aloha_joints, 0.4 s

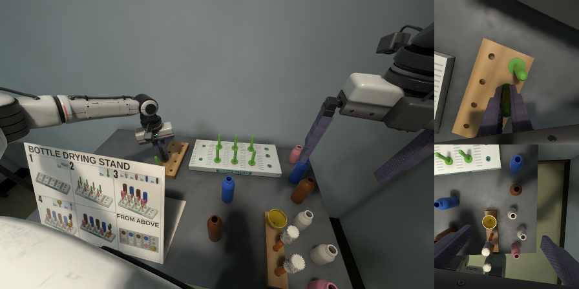R joints 99 34 -72 102 -77 111 -108, 418 -140 312, 0 0 -100, 0 -100 0, 128. L joints 88 59 -108 83 91 -71 -116, 491 403 41, 0 0 -100, -65 76 0, 12. Torso joints 387. Base. Head 20 44. Camera 147 28 560, 67 25 -70, 34 -94 0
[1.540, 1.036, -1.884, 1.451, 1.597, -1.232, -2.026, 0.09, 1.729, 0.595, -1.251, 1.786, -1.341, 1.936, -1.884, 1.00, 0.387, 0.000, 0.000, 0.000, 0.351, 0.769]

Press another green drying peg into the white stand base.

[1.589, 1.035, -1.853, 1.460, 1.613, -1.310, -1.984, 0.00, 1.729, 0.596, -1.251, 1.786, -1.341, 1.936, -1.885, 1.00, 0.387, 0.000, 0.000, 0.000, 0.349, 0.770]
